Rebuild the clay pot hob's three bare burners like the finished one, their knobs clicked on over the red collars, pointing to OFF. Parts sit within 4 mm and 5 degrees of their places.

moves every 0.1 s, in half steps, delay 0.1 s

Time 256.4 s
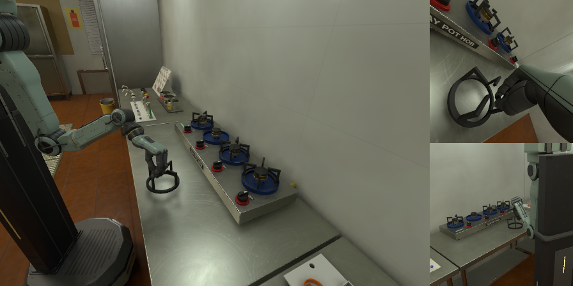C529 R447623412505595468597488480001t521546648i528567651m505565650r485558644e337606432

R538450555502496498500
R538452555
R538452553502498500500
R538452553502496498500
R538452555502496498500
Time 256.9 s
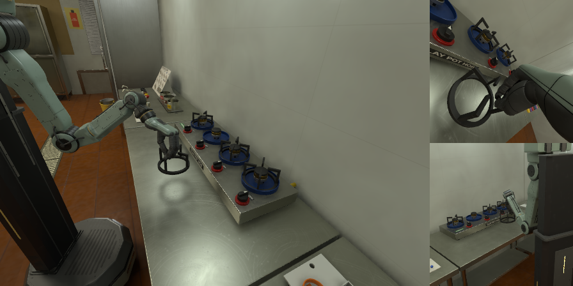C529 R458610427506595468598488482001t521546648i528567651m505565650r485558644e352602436

R536452555
R536452553504498498500
R538452553
R538452553
R536452555504498500500t504545475i497468483m501487493
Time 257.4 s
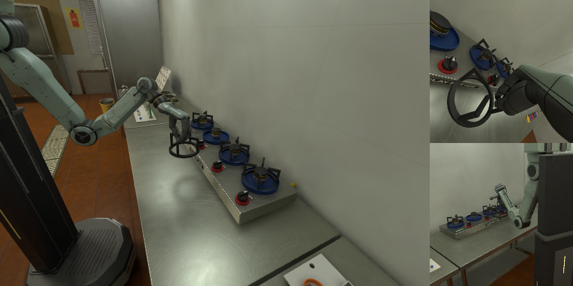C529 R469598442507595469598487484001t521546648i528567651m505565650r485558644e368596444

R536452555
R538454555502500498500
R540458557
R540466559502500498500
R542472561504502498500
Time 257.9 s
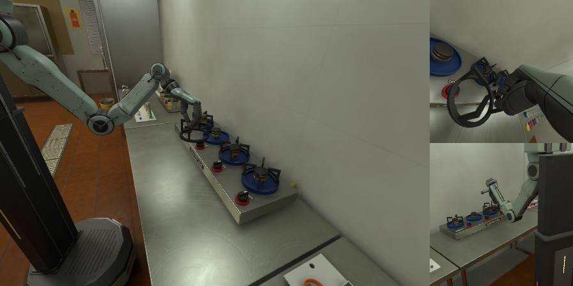C529 R480587457507595470598487484001t521546648i528567651m506565650r485559644e381586453

R544478561
R544480561
R544482563502502498500
R544482563r499500500
R544484563504502498500
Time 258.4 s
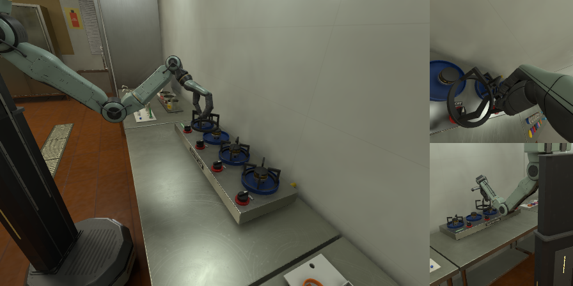C529 R492583474506595470598488482001t521546648i528567651m506565650r485559644e392574463

R544488561504502496500
R538492555
R531494544502502498500
R524494536
R518496527
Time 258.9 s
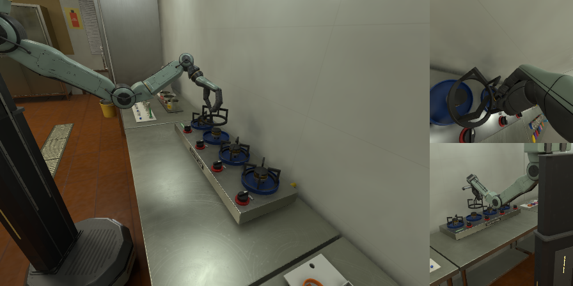C529 R504581490506595471597488480001t521546648i528567651m506565650r484559644e399561472

R513496517
R507494511504502498500
R502496504i497467482
R500496502502500498500
hold
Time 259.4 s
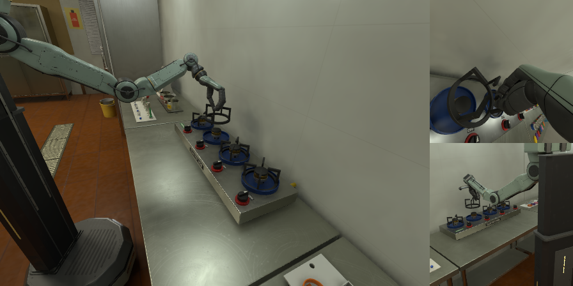C529 R506582493506596472597487479001t520546648i528566651m506565650r484559644e400558473

hold
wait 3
R498492500
hold
hold
Rm500488494r501500501
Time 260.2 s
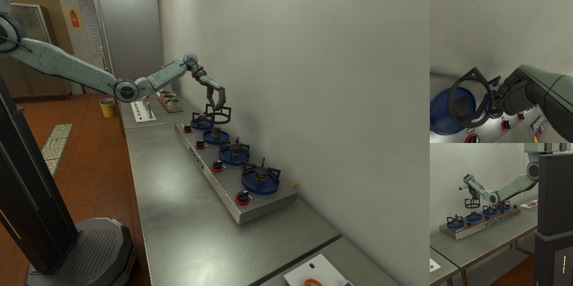C529 R506581493507596472597487479001t520546648i528566651m506565650r484559644e400558473

hold
R498496500
R496500500
R496506498
R498516498
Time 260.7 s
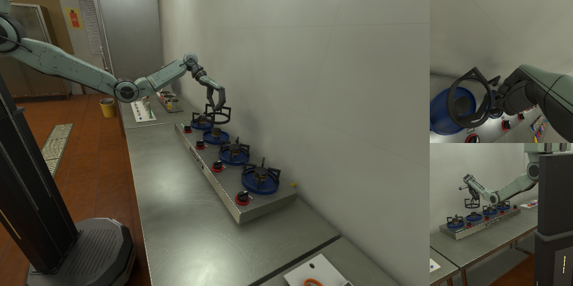C529 R506582493507596472597487479001t520546648i528566651m505566650r484560645e400559473

R498526498
R496538500
R496546500
R498550500
R498548500
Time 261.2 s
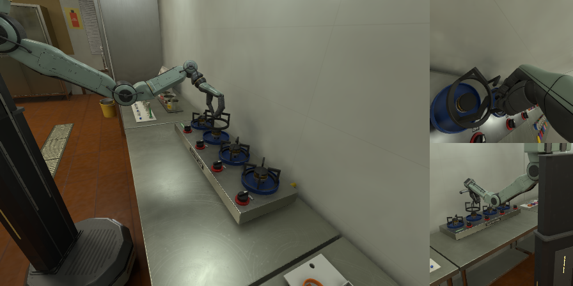C529 R505593493506596472597487479001t520546648i528566651m505566650r484560645e397563472

R500540500t504545476i497466481
R500532500
R498526498
R498522498
R498520500
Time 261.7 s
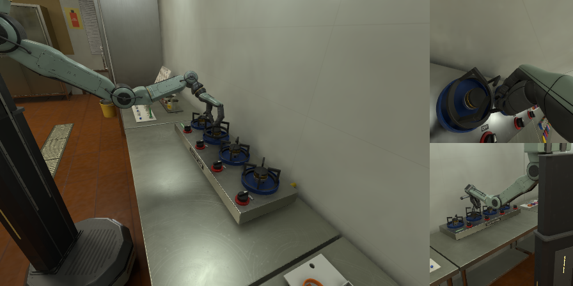C529 R505605493506596472597487479001t520546648i528566651m505566650r484560645e396565471

R498520500
R498520500
R500518500
R498514502500500498500
R498504504498500498500
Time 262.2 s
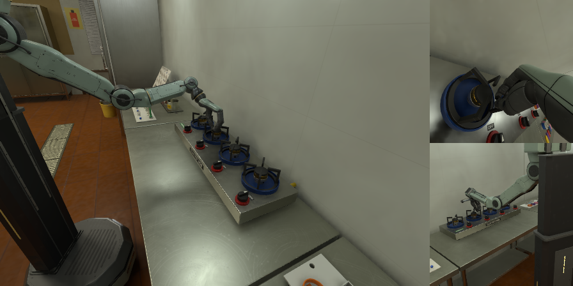C529 R505611493506596471597487479001t520546648i528566651m505566650r484560645e395566471

R496502504
hold
R500500500502500498500
hold
hold
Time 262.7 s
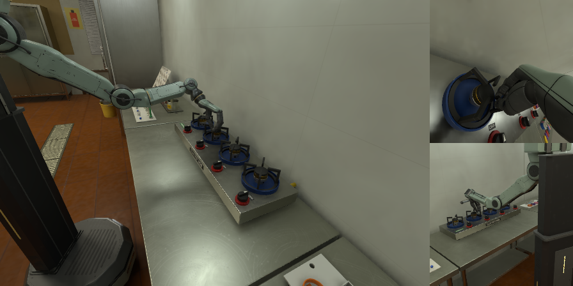C529 R505612493508595470597485479001t520546648i528566651m505566650r484560645e395566471

R500496500
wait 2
Rr500500501
hold
R498496500
hold
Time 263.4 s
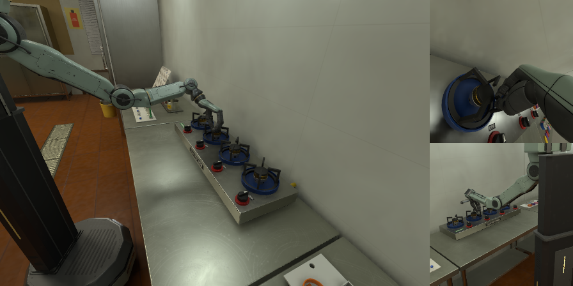C529 R505611493508595470597486479001t520546648i528566651m505566650r484560645e395566471

hold
R500496500t503543478i498468483m501488494r500499500
R500500500500500500500t501522492i499483493m500494497
Rt501500500i501500500m499500500r501500500
Rt500500499i500501500m500501500r500501500
Rt500500499r500502500
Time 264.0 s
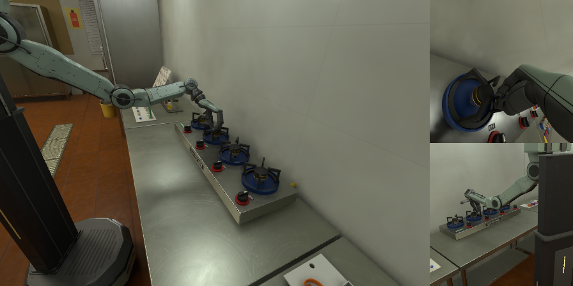C529 R505611493507595469597486479004t521543649i529567651m504566651r485559645e395566472

Ri499500500m501501500r500503500
Rt499500500i500501500m500502500
Rt500496500i500505499m500505499r500506500
Rt499493500i500509499m500507500r500511500
Ri499507499m500506500r499511500
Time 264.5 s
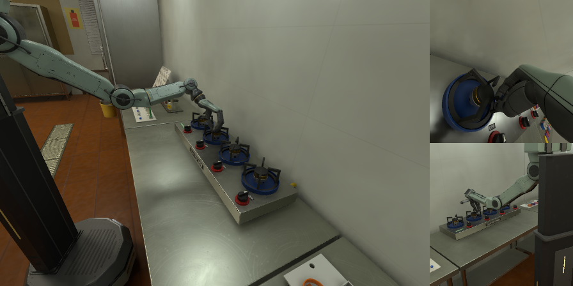C529 R505611493508595470597486479014t520539649i528573650m505572650r485567645e395566471

Rt500498500i499503500m500503500r499508500
hold
Ri500499500
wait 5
R502500498
hold
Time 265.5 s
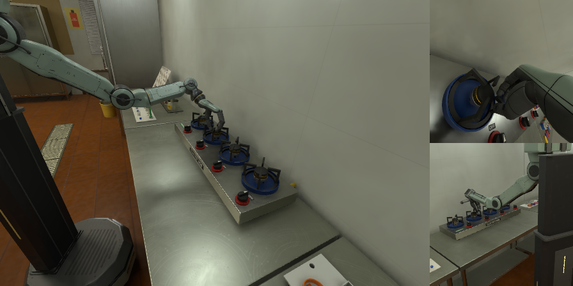C529 R505611493508595470597486479019t520537649i527575650m505575650r484575645e395566471

R500500500
hold
Rr500501500
R498490500t500496500i500504500m500504500r500504500
R494474498502500500500t500493500i500507500m500508500r500508500
R484462495506496502500t500490500i500510500m500510500r500510500
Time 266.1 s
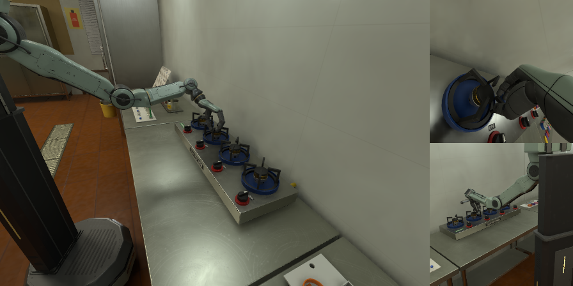C529 R505609493508595470597486479027t520533649i527579650m505579650r484580645e395566471

R473458488508492503500t500489500i500511500m500510500r500511500
R467458486510490503500t500490500i500510500m500510500r500510500
R461458483514488505500t500493500
R453460481516486507500
R447460480518484507500
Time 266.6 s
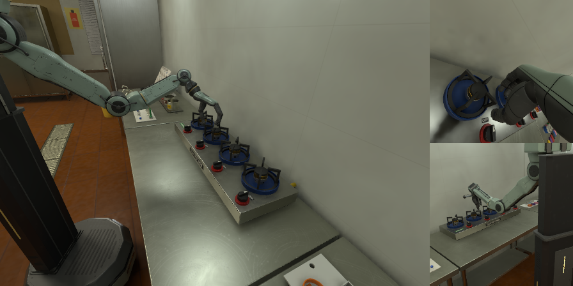C529 R495597490507598482599491488053t519520649i527592650m505593650r484593645e389576464

R445462478517484509500
R444464476517484511500
R451470481515484509500
R463478485511488509500
R477488490508494507500
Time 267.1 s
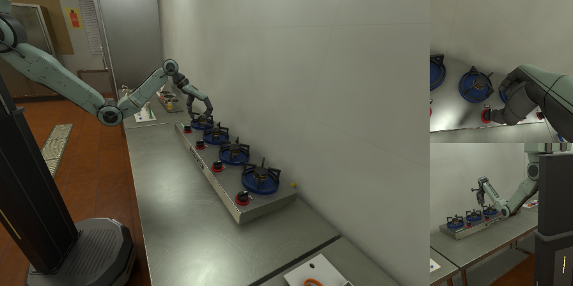C529 R482589486503600497600497501054t519520649i527592650m505593650r484593645e385582456

R488494497506496504500
R494498500
hold
R500500498
hold
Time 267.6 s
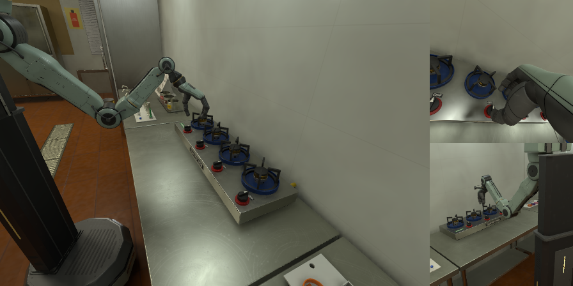C529 R479588485500600500600500504054t519520649i527592650m505593650r484593645e385583455

hold
hold
hold
hold
hold
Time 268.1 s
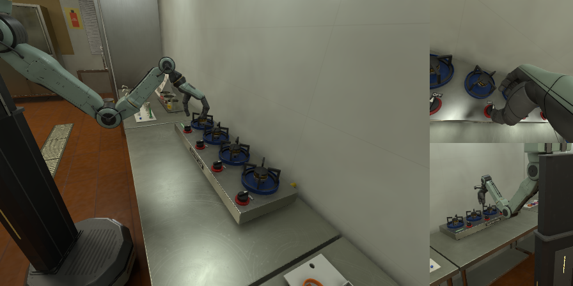C529 R479588485500600500600500504054t519520649i527592650m505593650r484593645e385583455

hold
hold
hold
hold
hold
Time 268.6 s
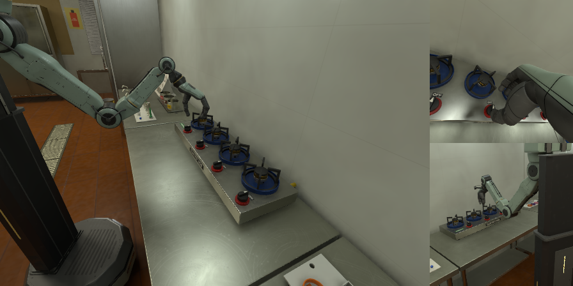C529 R479588485500600500600500504054t519520649i527592650m505593650r484593645e385583455

done
